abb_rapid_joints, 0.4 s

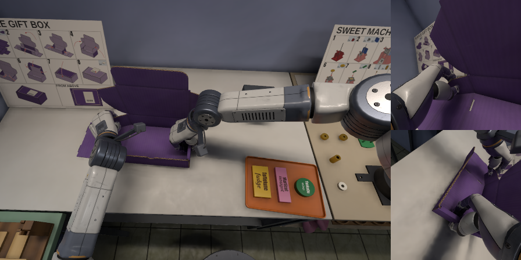R joints 94 9 -115 73 105 -45 -9, 581 39 26, -8 -23 -97, 38 89 -25, 8, tips 15 30 125, 23 53 123, 6 54 123, -9 43 52, -22 41 51. L joints 40 32 -39 84 7 -52 63, 735 248 43, 45 -14 -88, -86 -33 -38, 0, tips 15 -50 121, 23 -62 124, 5 -67 124, -10 -43 56, -22 -42 51. Torso joints 659. Camera 314 118 631, 47 -18 -87, -31 -95 3
T_ROB_R: MoveAbsJ [94.3,9.5,-115.5,72.7,105.3,-45.4,-9.1], vmax, fine, tool0;
T_ROB_R: g_MoveTo 7.9;
T_ROB_R: Set_thumb [14.8,30.5,124.6];
T_ROB_R: Set_index [22.8,53.3,123.4];
T_ROB_R: Set_middle [5.5,53.5,123.3];
T_ROB_R: Set_ring [-9.2,42.9,52.3];
T_ROB_R: Set_little [-22.3,41.3,50.8];
T_ROB_L: MoveAbsJ [40.2,31.8,-38.6,84.3,7.2,-51.8,63.2], vmax, fine, tool0;
T_ROB_L: g_MoveTo 0.0;
T_ROB_L: Set_thumb [15.4,-50.2,121.1];
T_ROB_L: Set_index [22.9,-61.6,124.0];
T_ROB_L: Set_middle [5.2,-67.0,124.4];
T_ROB_L: Set_ring [-10.3,-43.0,55.7];
T_ROB_L: Set_little [-22.0,-41.9,51.1];
Set_torso [659.2];

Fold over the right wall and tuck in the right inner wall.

T_ROB_R: MoveAbsJ [93.9,14.3,-113.0,76.7,104.8,-41.0,-10.8], vmax, fine, tool0;
T_ROB_R: g_MoveTo 18.6;
T_ROB_R: Set_thumb [14.4,25.2,124.9];
T_ROB_R: Set_index [22.8,58.3,123.4];
T_ROB_R: Set_middle [5.5,60.0,124.2];
T_ROB_R: Set_ring [-9.4,43.0,53.5];
T_ROB_R: Set_little [-21.7,41.4,51.5];
T_ROB_L: MoveAbsJ [40.2,32.6,-38.2,85.2,8.2,-52.8,62.7], vmax, fine, tool0;
T_ROB_L: g_MoveTo 43.9;
T_ROB_L: Set_thumb [15.2,-17.1,123.3];
T_ROB_L: Set_index [22.8,-83.4,125.1];
T_ROB_L: Set_middle [5.5,-88.5,124.8];
T_ROB_L: Set_ring [-9.3,-40.0,58.7];
T_ROB_L: Set_little [-21.0,-39.9,56.2];
